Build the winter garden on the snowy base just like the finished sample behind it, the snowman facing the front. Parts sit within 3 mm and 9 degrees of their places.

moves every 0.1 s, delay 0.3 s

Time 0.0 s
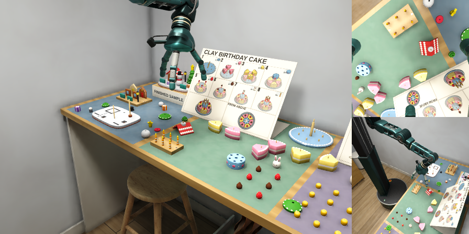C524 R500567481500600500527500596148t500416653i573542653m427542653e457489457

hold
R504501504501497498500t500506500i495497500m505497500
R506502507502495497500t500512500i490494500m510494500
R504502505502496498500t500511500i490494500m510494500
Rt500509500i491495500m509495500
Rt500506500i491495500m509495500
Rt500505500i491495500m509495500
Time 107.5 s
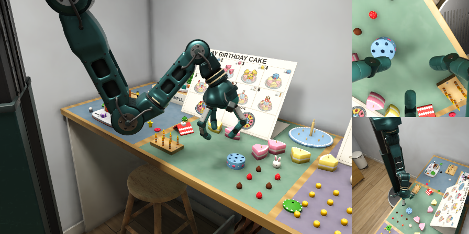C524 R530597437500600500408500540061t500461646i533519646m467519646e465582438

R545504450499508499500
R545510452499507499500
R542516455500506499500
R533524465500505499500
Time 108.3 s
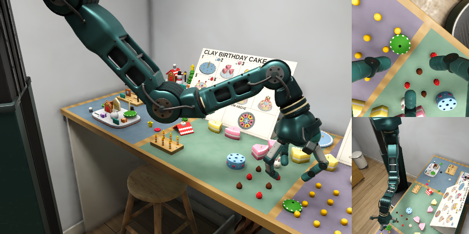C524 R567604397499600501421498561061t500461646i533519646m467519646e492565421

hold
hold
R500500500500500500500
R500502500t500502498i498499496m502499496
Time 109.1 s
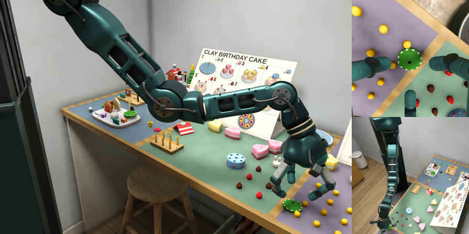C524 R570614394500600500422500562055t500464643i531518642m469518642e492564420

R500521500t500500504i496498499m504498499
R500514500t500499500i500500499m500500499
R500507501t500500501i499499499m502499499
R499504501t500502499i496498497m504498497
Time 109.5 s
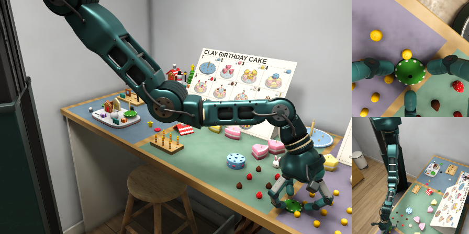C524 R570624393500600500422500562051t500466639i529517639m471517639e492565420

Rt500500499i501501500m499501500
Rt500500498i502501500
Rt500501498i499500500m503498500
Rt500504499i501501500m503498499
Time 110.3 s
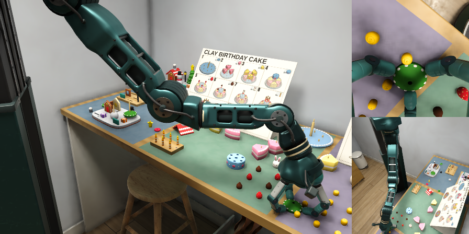C524 R570626394500600500422500562044t500469637i527516637m475515637e492565420

hold
R500500500t500503498i495497498m506497498
R500492500t500503499
R500484500
R498477502
R495473505
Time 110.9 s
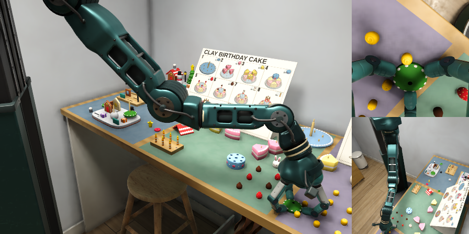C524 R570626394500600500422500562042t500470636i525515636m476514636e492565420

R489465512500499500500
R481459522500498501500
R470462534500496501500
R461470543500495501500
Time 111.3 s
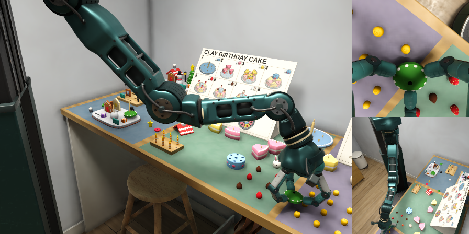C524 R569616395501600500422501562041t500470636i525515636m476514637e490567422

R456480548500493501500
R454487550501492501500
R454493551501491502500
R454497551500490502500
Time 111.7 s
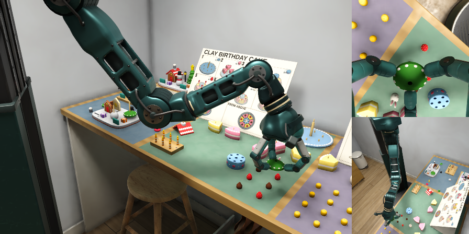C524 R557602408501600500418501558041t500470636i525515636m476514637e483573427

R453500552500488501500
R454501553501487501500
R458501555501485501500
R463501557501483501500
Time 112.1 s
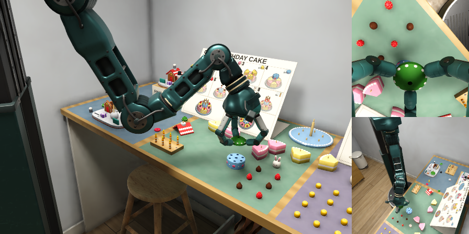C524 R538598429501600499412501547041t500470636i525515636m476514637e469580436

R470501561501481501500
R475500564500480501500
R473500564500479501500
R468501562501479501500
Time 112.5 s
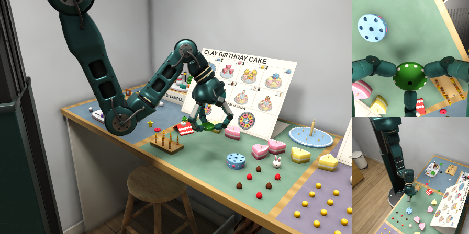C524 R519598453501600500403501526041t500470636i525515636m476514637e455585441

R462501559501479501500
R457500556501479501500
R453500552501479501500
R449500547501479501500
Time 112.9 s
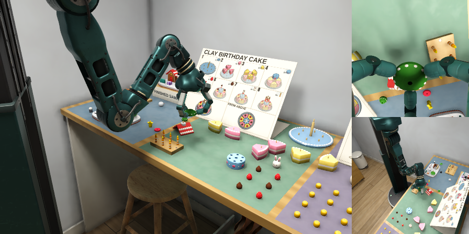C524 R507598479501600499400501496041t500470636i525515636m476514637e451585447

R444500542501478501500
R441500537501478501500
R439500533501478501500
R440501530501480501500
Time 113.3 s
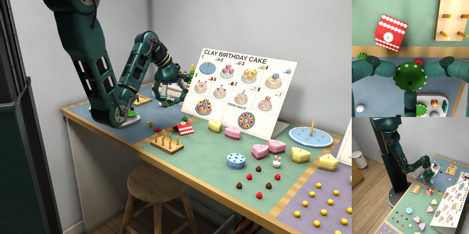C524 R487598501501600499406500466041t500470636i525515636m476514637e446585453

R450501532500483501500
R462501534500486501500
R475504527501491501500
R485507517501495501500
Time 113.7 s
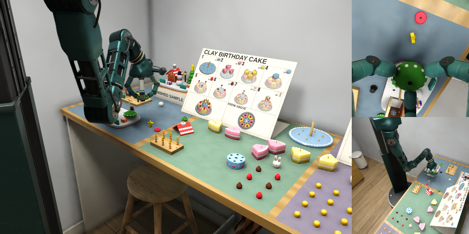C524 R462598515501600500421501438041t500470636i525515636m476514637e439584456

R494505507
hold
R500500500
Ri496498499m505496497
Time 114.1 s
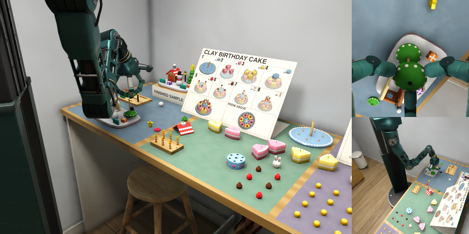C524 R449600526500600500431500427041t500470636i525515636m476514637e436583461

R500501500
R500505500
R499510500
R499510500501499501500
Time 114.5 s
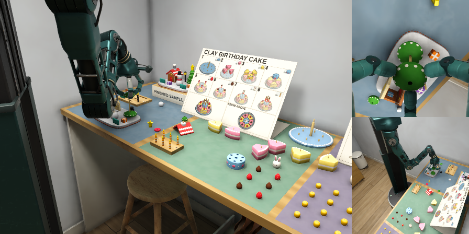C524 R449600527500600500432500427041t500470636i525515636m476514637e436583461

R500509500
R500511500500500500500
R500516500
R500523500
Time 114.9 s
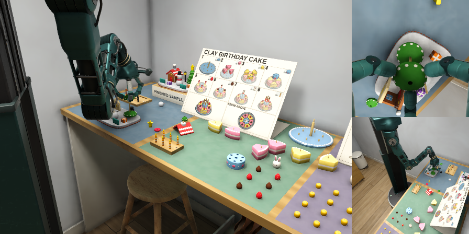C524 R449603527499600500432500427041t500470636i525515637m476514636e436583459

R500526500
R500522500
R500514500
R500507500
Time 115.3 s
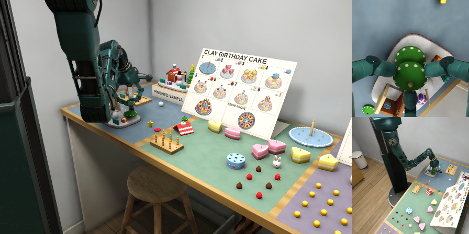C524 R449610527499600500432500427041t500470636i526515637m476514636e436584456

hold
hold
Rt500502499i497498499m504497498
Rt500501500i499499500m501499500
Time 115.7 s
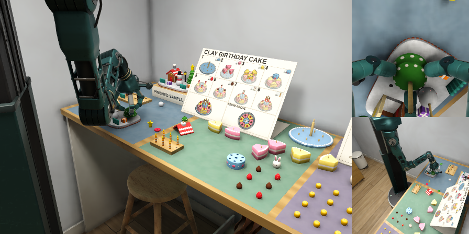C524 R449617527499600500432500427041t500470636i526515637m476514636e436585453

Rt500499500i501500500m499500500
Rt500498500i501501500m499501500
Rt500498500i502501500m499501500
Rt500497501i502501501m498501500
Rt500496503i504502503m495503503
Rt500497503
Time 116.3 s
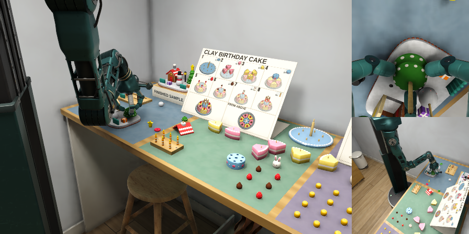C524 R449617527499600500432500427045t500468637i527516637m474515637e436585453

Rt500499502i502501502
hold
hold
hold
R500490500
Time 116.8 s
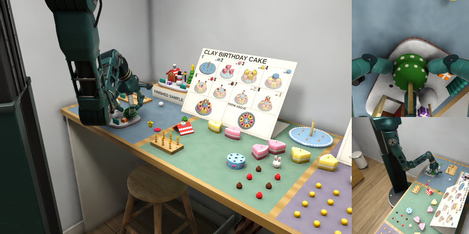C524 R449617527499600500432500427053t500465640i530518640m470518640e436585453

R500480500
R500468500
R503460498
R516466487500502500500
R531479474500503500500
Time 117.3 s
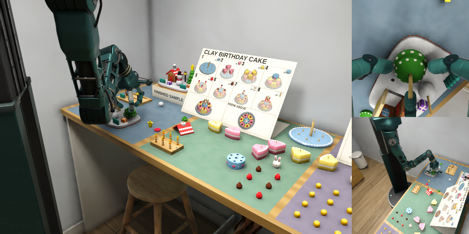C524 R449611527499600501432500427053t500465640i530518640m470518640e436585454

R541491465499503500500
R545498462
R544507462499502499500
R540515466499503499500
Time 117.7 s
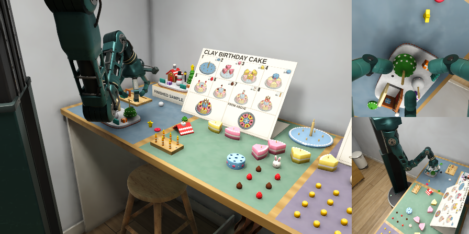C524 R458599520499600501430501429053t500465640i530518640m470518640e438584457

R529524475
R518529484
R508525493
R503518498500499499500
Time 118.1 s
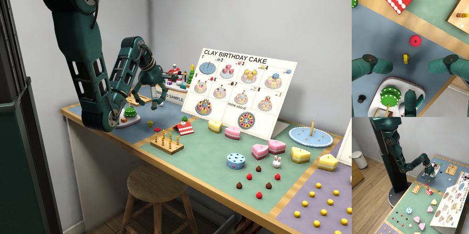C524 R476603505500600500428500431053t500465640i530518640m470518640e441586447

R500510500
hold
hold
hold
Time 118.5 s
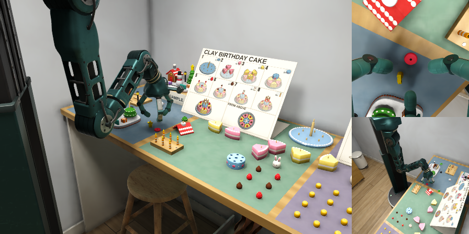C524 R479613502500600500428500430053t500465640i530518640m470518640e439587439

R500509500t500507497i495497497m505497497
R500520500
R500526500t500505497i496498497
R500526500t500500499i498499499m503499499
R501521500i496498499m504498499
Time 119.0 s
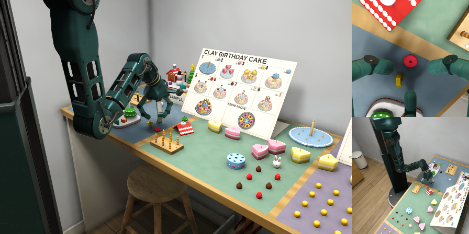C524 R479616502500600500428500430047t500469638i528516639m472516638e438587438

R500514500
R500507500t500501500
Rt500502500
Rt500504499i497498499m503498499
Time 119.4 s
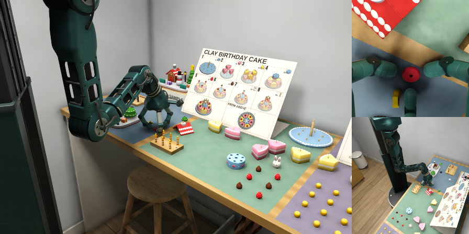C524 R479626502500600500428500430040t500470637i524514637m476514636e436587434

hold
Rt500503499m503498499
Rt500502500i498499499m502499499
Rt500502500i498499499m502499499
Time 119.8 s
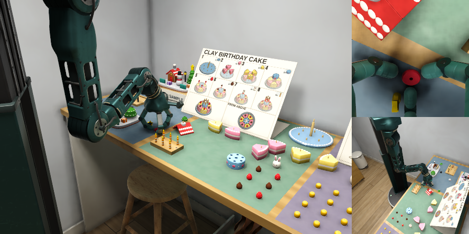C524 R479627502500600500428500430033t500474636i521512636m479512636e436587434

Rt500503501i497498501m503498501
Rt500508501i493496502m507496502
Rt500500501i500500501m499500501
Rt500502499i497498498m502499498
Rm502499497
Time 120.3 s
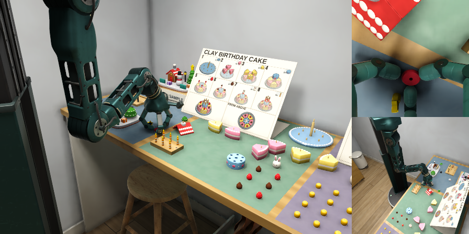C524 R479627502500600500428500430027t500477636i518511635m482511635e436587434

Rt500503498i497498498m503498498
hold
Rt500502500
Rt500502500
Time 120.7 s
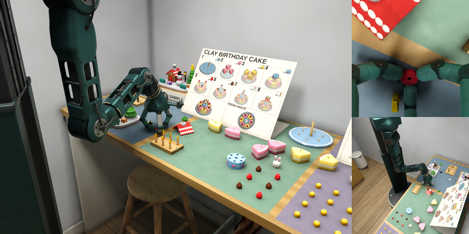C524 R479627502500600500428500430021t500480636i516509635m484509635e436587434

hold
R500499499
R500490500
R499478501500501500500
R495463503
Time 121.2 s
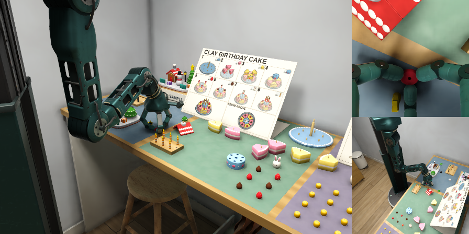C524 R479626502500600500428500430021t500480636i516509635m484509635e436587434

R489454506
R477453513500497500500
R463459520500493501500
R451471523499490501500
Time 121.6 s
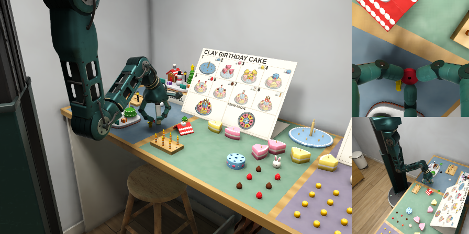C524 R478615502501600500428501431020t500481636i516509635m484509635e437587436

R443484524499488501500
R441494525500487501500
R443500526500487501500
R450505523500489500500
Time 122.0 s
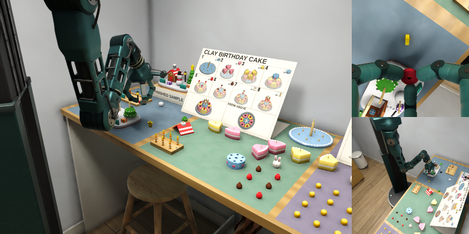C524 R461600511501600500435501424020t500481636i516509635m484509635e439586447

R460508519500491501500
R475512512500494501500
R489514505m503499499
R497510501t500502499i498499499
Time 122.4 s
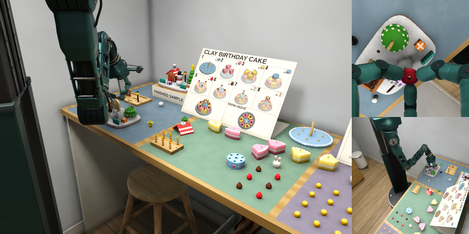C524 R438600520501600500450500414020t500481636i516509635m484509635e434585454

R500503500m503499499
Rm503499499
Rm503499499
R500501500
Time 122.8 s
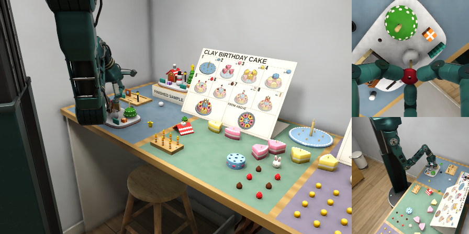C524 R433605523500600500453500412020t500481636i516509635m484509635e433585454

R500503499502500501500
R499506498504500502500
R499507498504500502500
R499507499
